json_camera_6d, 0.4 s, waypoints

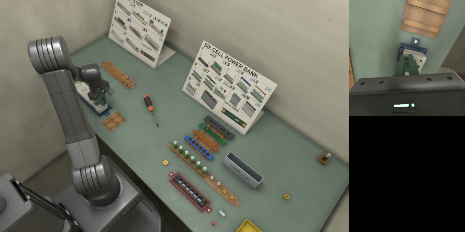R -366 -70 1317, -1 54 84, -43 76 -49, 8. Base. Camera 1944, 1 -54 -84
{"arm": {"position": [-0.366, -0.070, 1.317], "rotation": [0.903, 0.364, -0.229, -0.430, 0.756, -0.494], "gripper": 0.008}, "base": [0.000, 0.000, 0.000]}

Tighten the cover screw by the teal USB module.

{"arm": {"position": [-0.367, -0.070, 1.317], "rotation": [0.486, 0.735, -0.473, -0.874, 0.406, -0.267], "gripper": 0.000}, "base": [0.000, -0.001, 0.000]}
